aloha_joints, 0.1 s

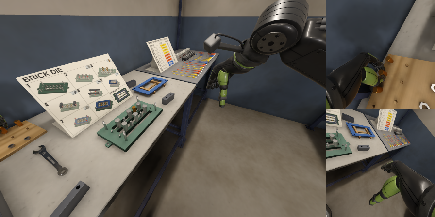R joints 110 48 -73 112 81 -98 61, 457 -181 231, 0 0 -100, 100 0 0, 96, tips 15 -12 123, 21 106 124, 4 106 125, -13 107 122, -28 104 102. L joints 112 78 -115 46 100 -53 -7, 458 737 48, 0 0 -100, -89 -46 0, 11, tips 15 -34 124, 24 -59 126, 6 -61 125, -10 -40 61, -21 -39 55. Torso joints 311. Base. Camera 108 2 442, 78 0 -62, 0 -100 0
[1.951, 1.357, -2.015, 0.801, 1.750, -0.930, -0.127, 0.12, 0.015, -0.034, 0.124, 0.024, -0.059, 0.126, 0.006, -0.061, 0.125, -0.010, -0.040, 0.061, -0.021, -0.039, 0.055, 1.928, 0.844, -1.280, 1.953, 1.422, -1.708, 1.072, 1.00, 0.015, -0.012, 0.123, 0.021, 0.106, 0.124, 0.004, 0.106, 0.125, -0.013, 0.107, 0.122, -0.028, 0.104, 0.102, 0.311, 0.000, 0.000, 0.000]

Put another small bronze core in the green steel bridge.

[2.006, 1.352, -1.984, 0.792, 1.712, -1.003, -0.145, 0.00, 0.017, -0.049, 0.119, 0.022, -0.050, 0.123, 0.006, -0.056, 0.123, -0.010, -0.040, 0.058, -0.021, -0.039, 0.053, 1.928, 0.846, -1.280, 1.953, 1.422, -1.708, 1.072, 1.00, 0.015, -0.012, 0.123, 0.021, 0.106, 0.124, 0.004, 0.106, 0.125, -0.013, 0.107, 0.122, -0.028, 0.104, 0.102, 0.311, 0.000, 0.000, 0.000]
